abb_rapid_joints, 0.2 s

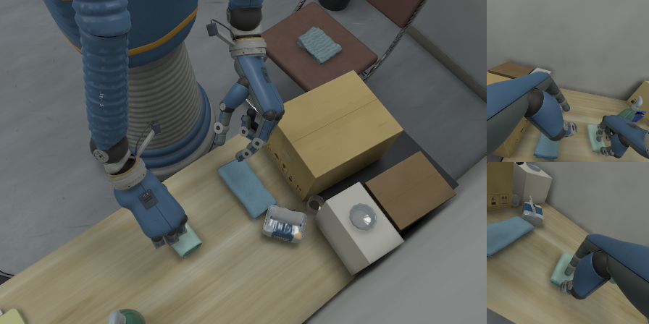R joints 121 -12 -15 110 -32 30 39, 685 -300 791, -1 0 -100, 100 5 -1, 7, tips 26 51 198, 29 98 200, 11 70 120, -19 65 106. L joints 137 -13 20 119 -3 39 54, 670 -82 981, 18 -68 -71, -97 -26 0, 21, tips 27 -42 198, 28 -107 200, 11 -70 120, -18 -65 107. Torso joints 261. Camera 1036 -417 1915, -30 32 -90, 61 79 7
T_ROB_R: MoveAbsJ [120.9,-11.6,-15.0,109.9,-31.6,29.9,39.0], vmax, fine, tool0;
T_ROB_R: g_MoveTo 6.6;
T_ROB_R: Set_thumb [26.1,51.3,198.2];
T_ROB_R: Set_index [29.0,97.9,199.8];
T_ROB_R: Set_middle [10.9,69.8,119.8];
T_ROB_R: Set_ring [-18.6,64.6,106.3];
T_ROB_L: MoveAbsJ [136.9,-13.2,19.6,118.8,-2.7,39.2,54.5], vmax, fine, tool0;
T_ROB_L: g_MoveTo 20.9;
T_ROB_L: Set_thumb [26.8,-41.7,198.3];
T_ROB_L: Set_index [28.1,-107.0,199.8];
T_ROB_L: Set_middle [10.8,-70.0,119.8];
T_ROB_L: Set_ring [-18.4,-64.6,106.8];
Set_torso [260.5];

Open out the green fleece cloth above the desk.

T_ROB_R: MoveAbsJ [120.8,-11.6,-15.0,109.9,-31.6,29.8,39.0], vmax, fine, tool0;
T_ROB_R: g_MoveTo 7.2;
T_ROB_R: Set_thumb [25.8,50.9,197.9];
T_ROB_R: Set_index [28.0,99.0,200.8];
T_ROB_R: Set_middle [10.8,70.0,120.5];
T_ROB_R: Set_ring [-18.5,64.6,106.4];
T_ROB_L: g_MoveTo 21.1;
T_ROB_L: Set_thumb [27.1,-41.7,198.1];
T_ROB_L: Set_index [27.1,-107.4,199.5];
T_ROB_L: Set_middle [10.8,-69.9,119.9];
T_ROB_L: Set_ring [-18.4,-64.6,106.9];
